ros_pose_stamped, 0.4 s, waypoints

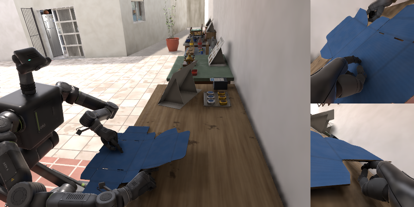R 711 -186 0, 40 55 -73, 44 58 68, 0, tips 33 78 94, 29 109 122, 6 40 64, -10 37 58, -22 37 55. L 443 22 -10, 21 -6 -98, -95 20 -22, 0, tips 33 -78 94, 29 -119 117, 5 -40 64, -10 -38 59, -22 -38 54. Base. Camera 910 -783 664, -22 88 -42, 97 21 -8
right_pose: {position: {x: 0.7114, y: -0.1859, z: -0.0004}, orientation: {x: 0.293, y: 0.883, z: 0.349, w: 0.113}}
right_gripper: {position: 0.0000}
right_thumb: {thumb_x: 0.0330, thumb_y: 0.0784, thumb_z: 0.0939}
right_index: {index_x: 0.0289, index_y: 0.1088, index_z: 0.1221}
right_middle: {middle_x: 0.0057, middle_y: 0.0400, middle_z: 0.0642}
right_ring: {ring_x: -0.0101, ring_y: 0.0374, ring_z: 0.0584}
right_little: {little_x: -0.0222, little_y: 0.0373, little_z: 0.0546}
left_pose: {position: {x: 0.4428, y: 0.0219, z: -0.0098}, orientation: {x: -0.625, y: 0.773, z: -0.090, w: 0.063}}
left_gripper: {position: 0.0000}
left_thumb: {thumb_x: 0.0329, thumb_y: -0.0782, thumb_z: 0.0943}
left_index: {index_x: 0.0291, index_y: -0.1192, index_z: 0.1167}
left_middle: {middle_x: 0.0054, middle_y: -0.0402, middle_z: 0.0640}
left_ring: {ring_x: -0.0098, ring_y: -0.0381, ring_z: 0.0590}
left_little: {little_x: -0.0221, little_y: -0.0377, little_z: 0.0544}
base: {forward: 0.0000, left: 0.0000, turn_left: 0.000}

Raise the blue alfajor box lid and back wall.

right_pose: {position: {x: 0.7020, y: -0.1705, z: 0.0433}, orientation: {x: 0.268, y: 0.894, z: 0.350, w: 0.080}}
right_thumb: {thumb_x: 0.0326, thumb_y: 0.0782, thumb_z: 0.0947}
right_index: {index_x: 0.0296, index_y: 0.1112, index_z: 0.1207}
right_middle: {middle_x: 0.0056, middle_y: 0.0396, middle_z: 0.0648}
right_ring: {ring_x: -0.0102, ring_y: 0.0374, ring_z: 0.0583}
right_little: {little_x: -0.0219, little_y: 0.0374, little_z: 0.0546}
left_pose: {position: {x: 0.4399, y: 0.0226, z: -0.0218}, orientation: {x: -0.622, y: 0.779, z: -0.061, w: 0.050}}
left_thumb: {thumb_x: 0.0333, thumb_y: -0.0780, thumb_z: 0.0944}
left_index: {index_x: 0.0301, index_y: -0.0969, index_z: 0.1249}
left_middle: {middle_x: 0.0054, middle_y: -0.0402, middle_z: 0.0639}
left_ring: {ring_x: -0.0098, ring_y: -0.0381, ring_z: 0.0589}
left_little: {little_x: -0.0217, little_y: -0.0369, little_z: 0.0547}
base: {forward: -0.0001, left: 0.0000, turn_left: 0.000}
